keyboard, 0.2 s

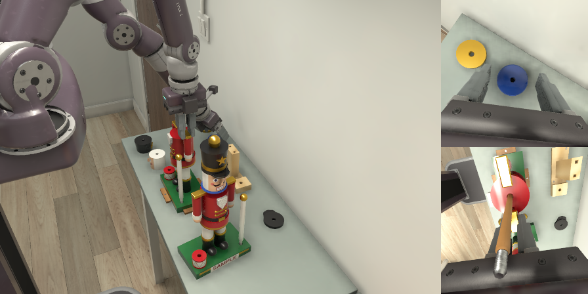R -79 544 809, 0 100 0, 90 0 43, 15. L -6 739 1098, 37 85 38, 72 0 -70, 76. Base. Camera 780, 1 59 81, 100 -1 0

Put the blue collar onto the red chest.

R> f5 x5 L> f14
